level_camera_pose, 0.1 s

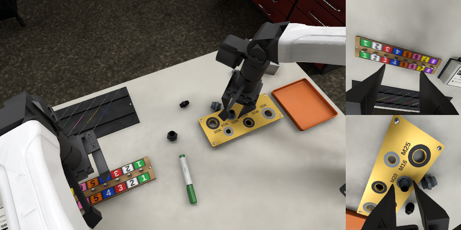R 168 573 312, -1 100 0, -89 -1 46, 41. L -205 497 80, -5 100 -2, -88 -5 -47, 75. Camera 612, -2 88 47, 100 3 0
R542643328499600500411499546041 L449624270495600498412495453075

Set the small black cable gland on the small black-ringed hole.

R541639328496600499408497539041
